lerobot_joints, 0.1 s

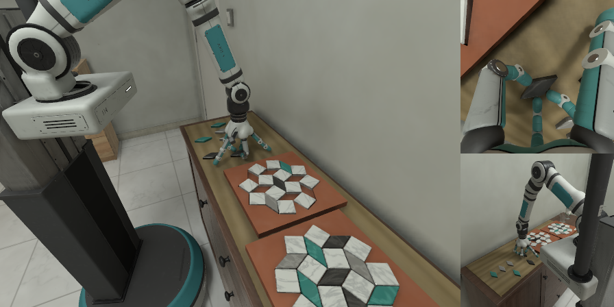R joints -14 51 108 1 21 -95, 526 117 819, -1 0 -100, -30 95 1, 35, tips 0 -27 132, 112 -37 130, 14 20 132, -14 20 132, -110 -36 132. Torso joints 779. Base. Camera 486 -600 1315, 0 82 -57, 100 -4 -6
{"j1.pos": -13.8, "j2.pos": 51.5, "j3.pos": 107.7, "j4.pos": 1.1, "j5.pos": 21.1, "j6.pos": -94.9, "grip.pos": 22, "thumb_x.pos": 0.0, "thumb_y.pos": -27.3, "thumb_z.pos": 132.1, "index_x.pos": 111.8, "index_y.pos": -36.7, "index_z.pos": 130.1, "middle_x.pos": 14.2, "middle_y.pos": 20.1, "middle_z.pos": 132.2, "ring_x.pos": -14.2, "ring_y.pos": 20.0, "ring_z.pos": 132.3, "little_x.pos": -110.0, "little_y.pos": -35.8, "little_z.pos": 131.8, "t1.pos": 778.8, "forward.pos": 0.0, "left.pos": 0.0, "turn_left.pos": 0.0}

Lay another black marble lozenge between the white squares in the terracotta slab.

{"j1.pos": -13.8, "j2.pos": 51.9, "j3.pos": 107.6, "j4.pos": 1.1, "j5.pos": 20.8, "j6.pos": -94.9, "grip.pos": 17, "thumb_x.pos": 0.0, "thumb_y.pos": -23.2, "thumb_z.pos": 132.1, "index_x.pos": 112.5, "index_y.pos": -37.0, "index_z.pos": 129.4, "middle_x.pos": 12.2, "middle_y.pos": 16.1, "middle_z.pos": 132.2, "ring_x.pos": -11.2, "ring_y.pos": 16.0, "ring_z.pos": 132.3, "little_x.pos": -112.6, "little_y.pos": -36.7, "little_z.pos": 129.1, "t1.pos": 778.9, "forward.pos": 0.0, "left.pos": -0.1, "turn_left.pos": 0.0}
